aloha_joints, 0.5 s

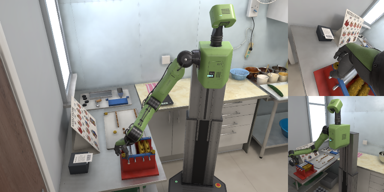R joints 16 34 73 -105 109, 414 -512 1000, 3 3 -100, -55 -84 -4, 47, tips 15 16 124, 24 78 125, 6 78 125, -10 40 66. Torso joints 934. Base. Camera 1412 -212 1973, -86 -14 -49, -14 99 -3
[0.277, 0.596, 1.277, -1.824, 1.903, 0.49, 0.015, 0.016, 0.124, 0.024, 0.078, 0.125, 0.006, 0.078, 0.125, -0.010, 0.040, 0.066, 0.934, 0.000, 0.000, 0.000]

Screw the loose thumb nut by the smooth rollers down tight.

[0.190, 0.648, 1.347, -1.677, 1.703, 0.52, 0.015, 0.014, 0.124, 0.024, 0.079, 0.125, 0.006, 0.079, 0.125, -0.010, 0.040, 0.065, 0.934, 0.000, 0.000, 0.000]
